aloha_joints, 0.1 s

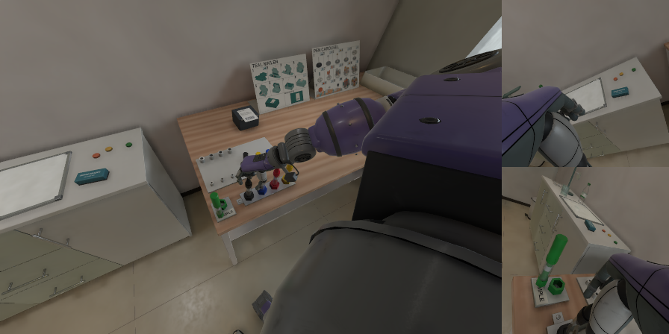R joints 89 93 -112 128 45 -16 30, 331 -275 108, 6 14 -99, 87 48 12, 28, tips 15 17 124, 15 76 126, 7 43 72, -10 40 66. L joints 95 60 -38 117 73 -106 44, 445 265 445, 0 0 -100, -100 0 0, 96, tips 15 12 123, 21 -106 124, 4 -106 125, -13 -107 122. Torso joints 498. Base. Head -45 50. Camera 101 -53 579, 46 -45 -77, -71 -71 0
[1.660, 1.050, -0.668, 2.044, 1.277, -1.848, 0.772, 1.00, 0.015, 0.012, 0.123, 0.021, -0.106, 0.124, 0.004, -0.106, 0.125, -0.013, -0.107, 0.122, 1.549, 1.628, -1.963, 2.231, 0.786, -0.272, 0.530, 0.29, 0.015, 0.017, 0.124, 0.015, 0.076, 0.126, 0.007, 0.043, 0.072, -0.010, 0.040, 0.066, 0.498, 0.000, 0.000, 0.000, -0.785, 0.873]

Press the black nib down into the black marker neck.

[1.667, 1.043, -0.670, 2.040, 1.275, -1.852, 0.772, 1.00, 0.015, 0.012, 0.123, 0.021, -0.106, 0.124, 0.004, -0.106, 0.125, -0.013, -0.107, 0.122, 1.539, 1.610, -1.976, 2.204, 0.794, -0.262, 0.529, 0.29, 0.015, 0.017, 0.124, 0.015, 0.076, 0.126, 0.007, 0.045, 0.082, -0.010, 0.040, 0.066, 0.497, 0.000, 0.000, 0.000, -0.785, 0.873]
